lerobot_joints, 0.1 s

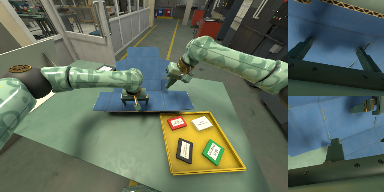R joints 98 39 -81 94 119 -90 78, 570 -125 116, 15 35 -93, -8 94 34, 0. L joints 100 19 -101 97 100 -92 109, 535 46 17, 25 0 -97, -1 100 0, 110. Torso joints 255. Base. Head 0 46. Camera 181 0 440, 69 0 -72, 0 -100 0
{"right_j1.pos": 98.1, "right_j2.pos": 38.7, "right_j3.pos": -80.8, "right_j4.pos": 93.9, "right_j5.pos": 119.3, "right_j6.pos": -90.0, "right_j7.pos": 78.1, "right_grip.pos": 0, "left_j1.pos": 100.4, "left_j2.pos": 19.0, "left_j3.pos": -100.6, "left_j4.pos": 96.7, "left_j5.pos": 100.2, "left_j6.pos": -91.6, "left_j7.pos": 109.0, "left_grip.pos": 100, "t1.pos": 254.7, "forward.pos": 0.0, "left.pos": 0.0, "turn_left.pos": 0.0, "pan.pos": 0.0, "tilt.pos": 46.0}

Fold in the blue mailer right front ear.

{"right_j1.pos": 99.8, "right_j2.pos": 44.5, "right_j3.pos": -83.0, "right_j4.pos": 101.4, "right_j5.pos": 125.2, "right_j6.pos": -94.4, "right_j7.pos": 82.5, "right_grip.pos": 0, "left_j1.pos": 99.7, "left_j2.pos": 19.3, "left_j3.pos": -100.5, "left_j4.pos": 96.5, "left_j5.pos": 99.3, "left_j6.pos": -90.8, "left_j7.pos": 108.5, "left_grip.pos": 100, "t1.pos": 254.2, "forward.pos": 0.0, "left.pos": 0.0, "turn_left.pos": 0.0, "pan.pos": 0.1, "tilt.pos": 46.0}
